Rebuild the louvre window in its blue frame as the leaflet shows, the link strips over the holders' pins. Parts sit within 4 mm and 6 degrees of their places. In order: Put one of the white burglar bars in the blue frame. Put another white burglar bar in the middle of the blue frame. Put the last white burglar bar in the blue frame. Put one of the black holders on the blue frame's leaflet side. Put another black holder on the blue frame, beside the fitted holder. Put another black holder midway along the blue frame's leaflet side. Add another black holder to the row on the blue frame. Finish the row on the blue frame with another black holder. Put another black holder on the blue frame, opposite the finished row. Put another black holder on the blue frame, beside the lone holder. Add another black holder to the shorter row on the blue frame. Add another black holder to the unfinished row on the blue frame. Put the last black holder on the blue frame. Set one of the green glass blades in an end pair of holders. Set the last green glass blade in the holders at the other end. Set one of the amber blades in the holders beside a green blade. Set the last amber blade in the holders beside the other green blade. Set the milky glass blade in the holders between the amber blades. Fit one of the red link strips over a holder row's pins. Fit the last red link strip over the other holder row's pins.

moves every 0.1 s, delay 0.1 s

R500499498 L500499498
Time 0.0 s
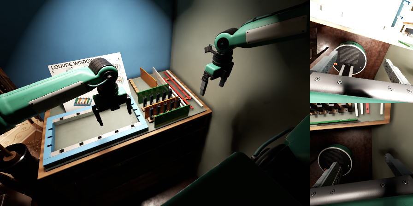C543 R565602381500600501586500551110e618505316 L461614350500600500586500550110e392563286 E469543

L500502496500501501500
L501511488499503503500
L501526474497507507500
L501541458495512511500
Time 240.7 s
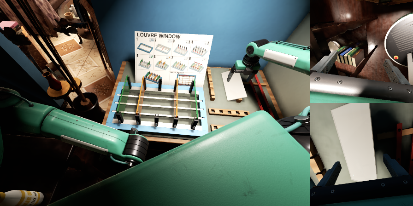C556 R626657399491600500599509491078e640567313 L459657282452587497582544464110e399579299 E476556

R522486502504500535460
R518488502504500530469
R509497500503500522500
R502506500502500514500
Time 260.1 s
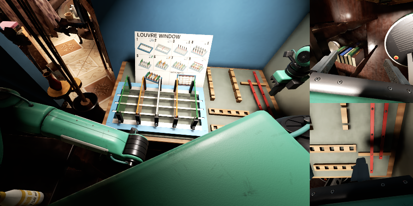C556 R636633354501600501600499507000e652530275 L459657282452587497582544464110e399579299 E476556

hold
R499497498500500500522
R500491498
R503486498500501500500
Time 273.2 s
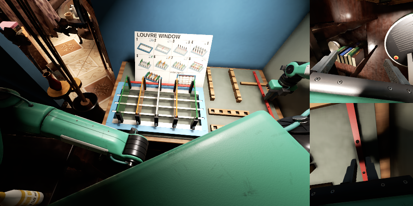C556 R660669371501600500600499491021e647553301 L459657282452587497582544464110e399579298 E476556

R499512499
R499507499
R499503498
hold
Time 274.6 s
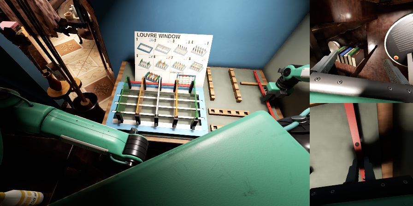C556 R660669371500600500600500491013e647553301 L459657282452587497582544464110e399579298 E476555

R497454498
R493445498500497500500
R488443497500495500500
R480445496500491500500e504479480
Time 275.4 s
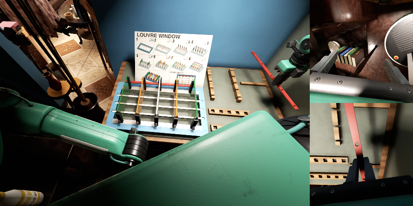C556 R641631369501600501598499519013e651535285 L459657282452587497582544464110e399579299 E476556

R443496491500476500500
R441499489500475501500
R441499488500475501500
R441499487500476500500
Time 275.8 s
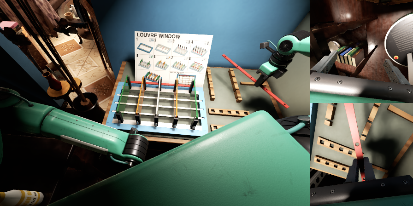C556 R616630365501600501584499554013e650536287 L459657282452587497582544464110e399579299 E476556

R441499486500478500500
R441499485500479501500
R442499484500480501500
R443499482500481500500
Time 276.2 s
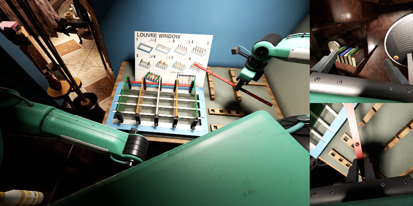C556 R587630358501600501559499581013e649542294 L459657282452587497582544464110e399579299 E476556

R443499481500482500500
R443499480499484500500
R444499478499486500500
R444499476500487501500
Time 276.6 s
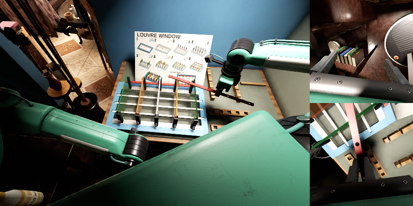C556 R562630349501600500538499593013e645557307 L459657282452587497582544464110e399579299 E476556

R445498475500488501500e477537534
R446499474500490500500e471538537
R446499473500491500500
R446500472500491500500
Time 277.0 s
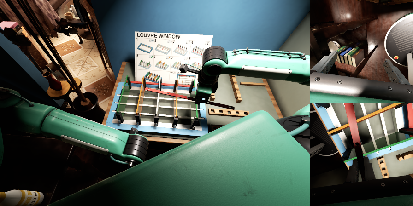C556 R541630340501600500525500597013e632574322 L459657282452587497582544464110e399579299 E476556

R447501472500492501500
R449506473500492501500
R453513475500492500500
R465523481500494500500
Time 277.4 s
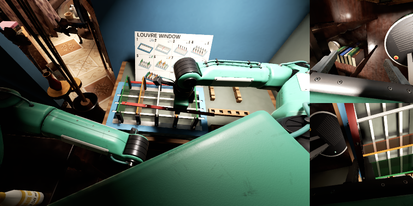C556 R519634329501600500512500599013e610592336 L460657282452587497582544464110e400579299 E476556

R478530487500497501500
R490534493
R497533497
R500526499
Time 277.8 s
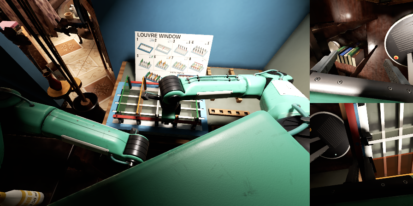C556 R514648326500600500510500600013e605600335 L460657282452587497582544464110e400579299 E476556

R500517499
R499507499
hold
hold
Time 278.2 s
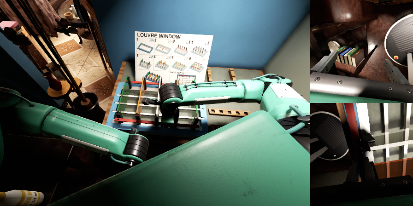C556 R514653326500600500510500600013e606602333 L460657282452587497582544464110e400579299 E476556

hold
R500500499
R500502500
R499504501
R499504502
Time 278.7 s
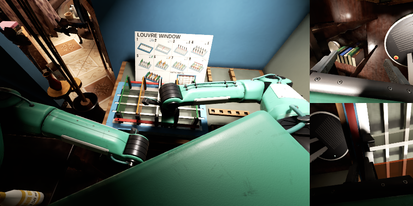C556 R514654326500600500510500600013e606602333 L460657282452587497582544464110e400579299 E476556

R499504501
R499504500e499498502
R500504499
R500504499500500500500
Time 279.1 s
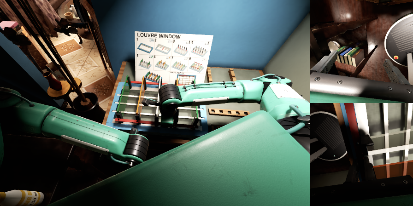C556 R514657327500600500510500600013e606602333 L460657282452587497582544464110e400579299 E476556

R499505498
R499504499
R499504499
R500504499
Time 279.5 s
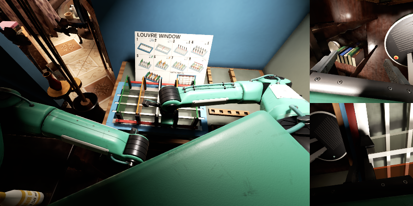C556 R513659327500600500510500600013e606603333 L460657282452587497582544464110e400579299 E476556

R500502498
hold
R499499499
R499499499
R499499499500500500510
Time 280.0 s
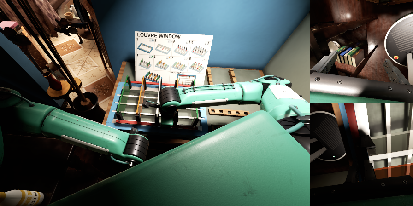C556 R513660327500600500510500600013e606603333 L460657282452587497582544464110e400579299 E476556

R500499499500500500508
hold
hold
R499499498
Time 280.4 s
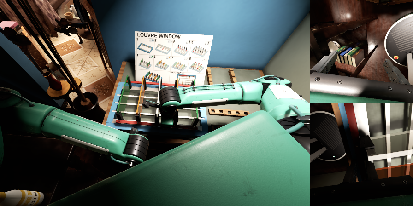C556 R513660327500600500510500600021e606603333 L460657282452587497582544464110e400579299 E476556

hold
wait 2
R500491499
R500480499
R501467500
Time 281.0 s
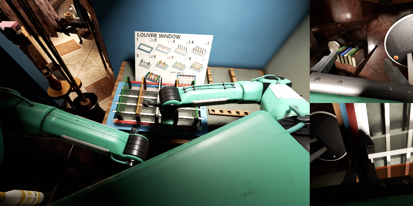C556 R514656327500600500510500600021e606602333 L460657282452587497582544464110e400579299 E476556

R504455501500500500540
R511448504500500500540
R519447508500500499539
R529455513
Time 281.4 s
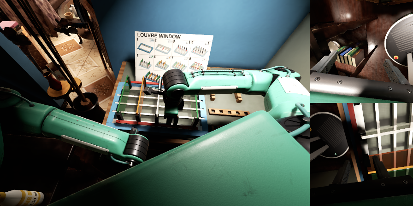C556 R520632330500600500510500600070e610592336 L460657282452587497582544464110e400579299 E476556

R539466517
R547479520
R552489523
R555495521500500500500
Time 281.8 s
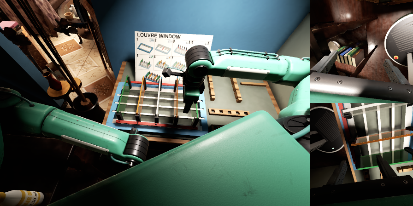C556 R538625339500600500510500600070e629575325 L460657282452587497582544464110e400579299 E476556

R557497517
R558497513
R558496508
R559496502
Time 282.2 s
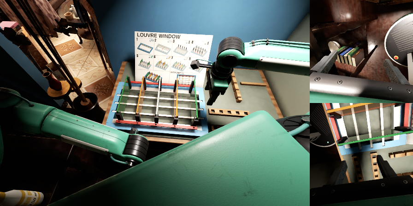C556 R564624345500600500510500600070e646554304 L459657282452587497582544464110e399579299 E476556

R559497499e517452451
R558498496e511458453
R556500495500500500500
R547504494
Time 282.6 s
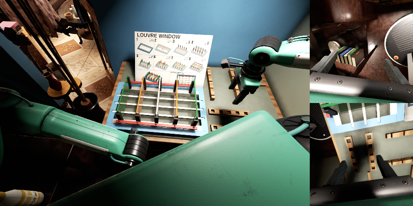C556 R590623344500600500510500600070e651534284 L459657282452587497582544464110e399579299 E476556

R537508496
R523511497
R511511498
R504506498
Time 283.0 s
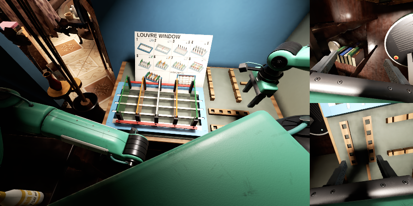C556 R601628343500600500509500600070e651529278 L459657282452587497582544464110e399579299 E476556

hold
hold
hold
hold
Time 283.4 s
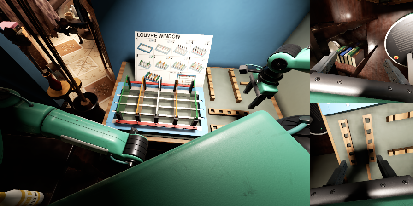C556 R602629343500600500510500600070e651528278 L459657282452587497582544464110e399579299 E476556

hold
hold
hold
hold
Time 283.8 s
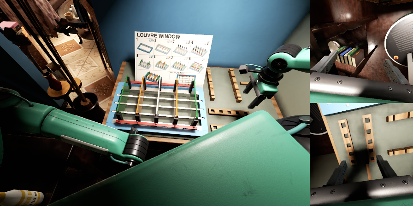C556 R602629343500600500510500600070e651528278 L459657282452587497582544464110e399579299 E476556

hold
hold
hold
hold
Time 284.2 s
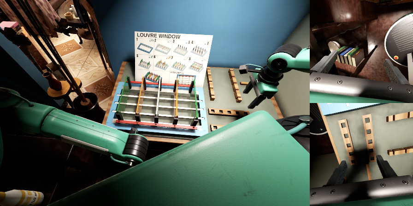C556 R602629343500600500510500600070e651528278 L459657282452587497582544464110e399579299 E476556

done
